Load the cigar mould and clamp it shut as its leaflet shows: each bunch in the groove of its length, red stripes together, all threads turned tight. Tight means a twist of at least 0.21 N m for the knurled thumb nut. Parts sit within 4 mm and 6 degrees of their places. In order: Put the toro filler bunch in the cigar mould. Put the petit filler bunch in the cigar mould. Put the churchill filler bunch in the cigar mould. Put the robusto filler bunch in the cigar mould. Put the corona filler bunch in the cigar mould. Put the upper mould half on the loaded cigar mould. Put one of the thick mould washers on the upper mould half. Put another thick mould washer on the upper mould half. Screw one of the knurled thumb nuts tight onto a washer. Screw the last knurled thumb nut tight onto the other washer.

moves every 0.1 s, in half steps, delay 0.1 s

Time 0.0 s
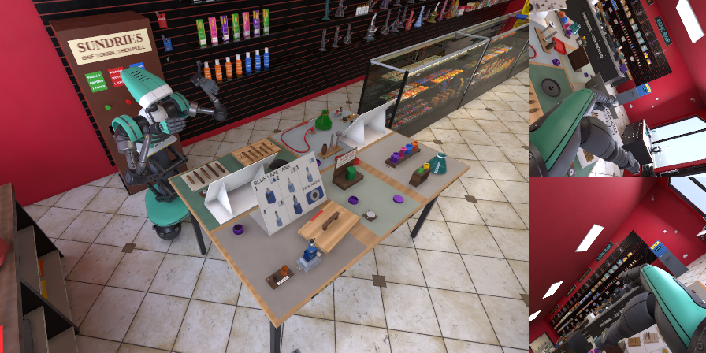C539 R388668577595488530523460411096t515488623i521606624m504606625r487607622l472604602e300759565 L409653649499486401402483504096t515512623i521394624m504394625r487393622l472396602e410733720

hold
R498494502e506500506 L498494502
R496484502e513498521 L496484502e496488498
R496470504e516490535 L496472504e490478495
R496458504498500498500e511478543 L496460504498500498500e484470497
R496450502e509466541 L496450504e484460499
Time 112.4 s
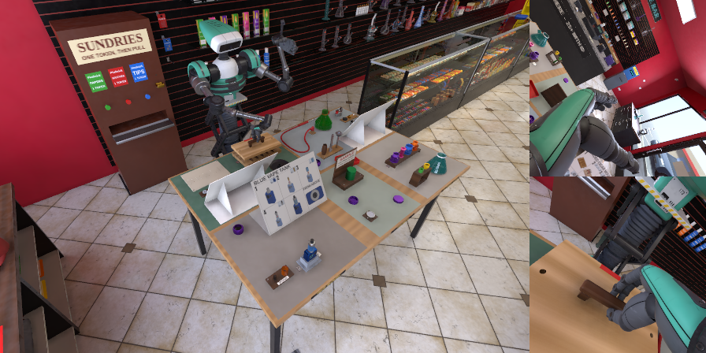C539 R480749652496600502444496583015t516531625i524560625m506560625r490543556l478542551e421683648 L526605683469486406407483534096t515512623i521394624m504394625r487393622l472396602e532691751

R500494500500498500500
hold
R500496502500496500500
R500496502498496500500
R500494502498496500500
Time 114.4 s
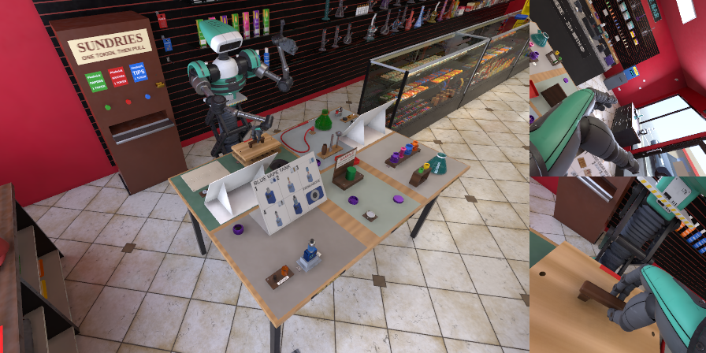C539 R480751652493600501442496581015t514531624i524560625m506561625r490543556l478542551e423683649 L526605683469486406407483534096t515512623i521394624m504394625r487393622l472396602e532691751

R500506502t504522493
R500506500
R500506500
R500506500
R500508502
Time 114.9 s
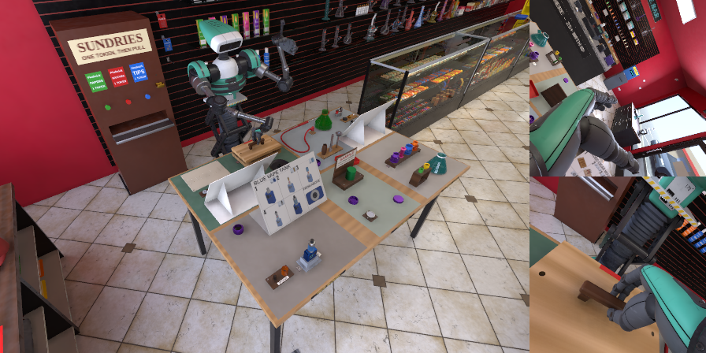C539 R480754652493600500442496581015t515531625i524560625m506561625r490543556l478542551e424685650 L526605683469486406407483534096t515512623i521394624m504394625r487393622l472396602e532691751

R500508502
R498506502
R500506500
R500506500
R500506502
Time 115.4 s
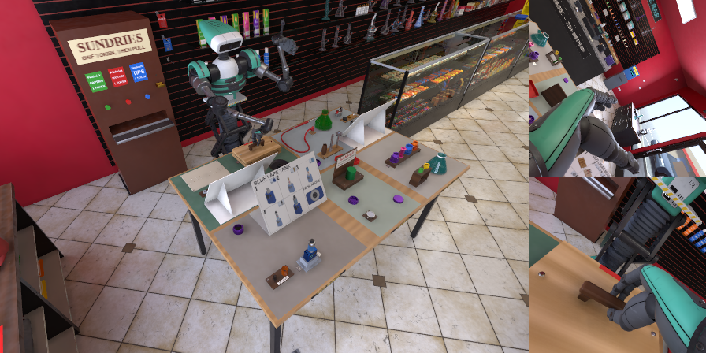C539 R480757652493600500442496581015t515531625i524560625m506561625r490543556l478542551e425686652 L526605683469486406407483534096t515512623i521394624m504394625r487393622l472396602e532691751

hold
R498498500
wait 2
R500500500t502511497i499494498m500495498
Rt501500500i500500501m500499500
Rt500499500i500501500m500501500
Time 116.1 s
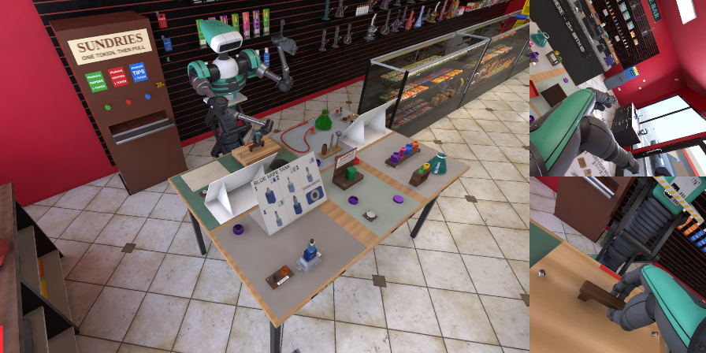C539 R480758652493600500442496581015t515531625i524560625m506561625r490543556l478542551e425687652 L526605683469486406407483534096t515512623i521394624m504394625r487393622l472396602e532691751

Rt500498500i500501500m500502500
Ri500502499m500502499
Rt500498500i500503500m500503500
Rt500496500i500507500m500506500r500498504l500499503
Ri500505500m500504501r500499503
Rr500498507l501498506
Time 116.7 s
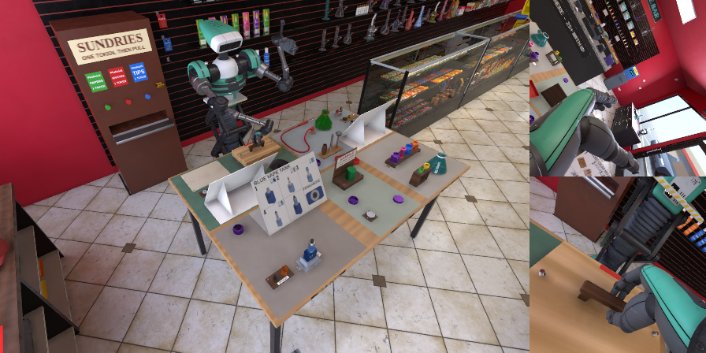C539 R480758652493600500442496581026t515526625i524567626m506567625r490542558l478541552e425687653 L526605683469486406407483534096t515512623i521394624m504394625r487393622l472396602e532691751

Rt500500499l500499504
Rr500500504l500500503
Rr500500502l500500502
Rr500500502
hold
Rr500500502l501500501
Rr500499501
hold
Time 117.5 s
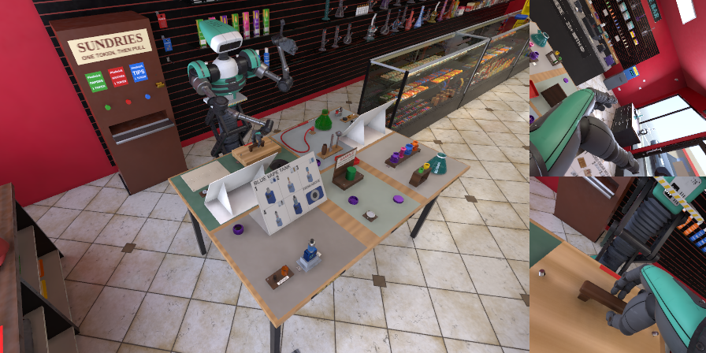C539 R480758652493600500442496581028t515525624i524568626m506568626r490541566l479540559e425687653 L526605683469486406407483534096t515512623i521394624m504394625r487393622l472396602e532691751

R498494500l500499501
R498482500
R498466496500506500500
R495456490500518500500e476478472
R489458479500536500500
R482474467500558500500
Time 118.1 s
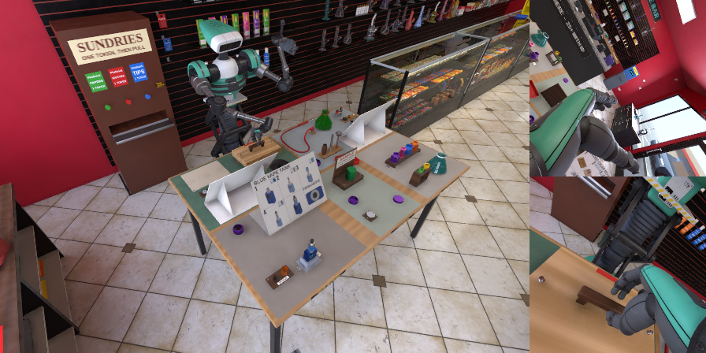C539 R480753651493600501446496584028t515525624i524568626m506568626r490540566l479539560e422684649 L526605683469486406407483534096t515512623i521394624m504394625r487393622l472396602e532691751

R477488456500574498500
R475496450500582498500
R473498450500586498500e403502461
R473500450500588500500
R473500450500586498500
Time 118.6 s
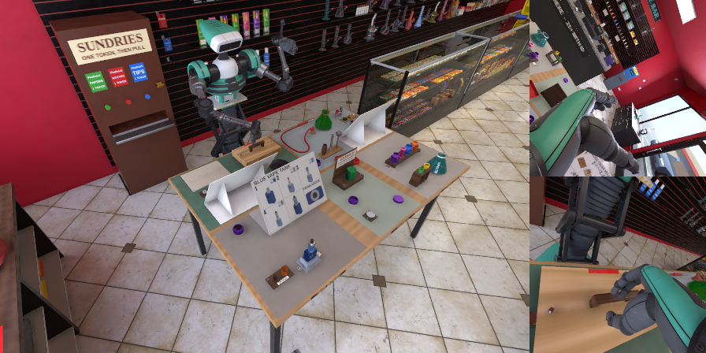C539 R474749641496600503506497600028t515525624i524568626m506568626r490540566l479539560e402684639 L526605683468486406407483534096t515512623i521394624m504394625r487393622l472396602e532691751

R473500450500586498500
R473500450500586498500
R473500450500586498500e402488497
R475500452498586498500e410480500
R475500452498586500500e417478504
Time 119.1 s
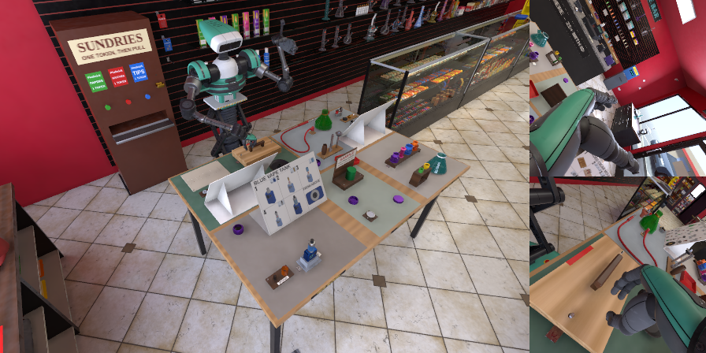C539 R468749628500600505574496568028t515525624i524568626m506568626r490540566l479539560e377684636 L526605683468486406407483534096t515512623i521394624m504394625r487393622l472396602e532691751

R475500452498586500500e425480509
R473500452498586500500e437474508
R475500452498586500500
R477498454498584498500
R477500454498584500500e469502512
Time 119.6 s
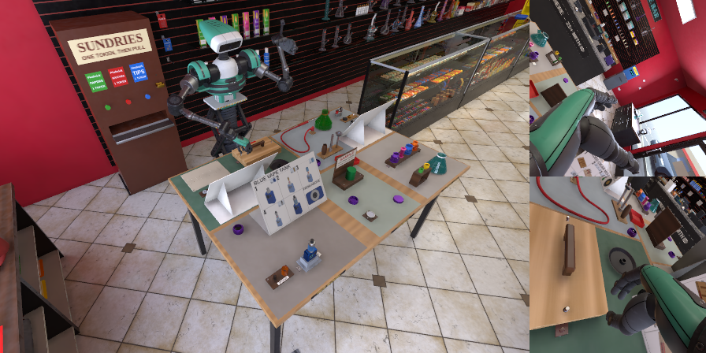C539 R461749615503600502600497498028t515525624i524568626m506568626r490540566l479539560e359678638 L525605683469486406407483534096t515512623i521394624m504394625r487393622l472396602e532691751

R475500454498584500500
R475500450498586502500
R477500450498588502500
R477500450498588502500
R475500450498588502500
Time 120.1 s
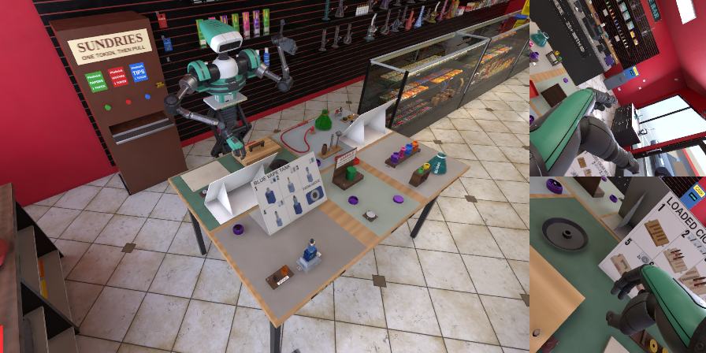C539 R455749603504600499572496431028t515525624i524568626m506568626r490540566l479539560e355680640 L525605683469486406407483534096t515512623i521394624m504394625r487393622l472396602e532691751

R476500448498588502500
R475502450500588504500e555520490
R475502450500588504500e563518488
R477500450500588504500e571518491
R477502452500588504500e577520495
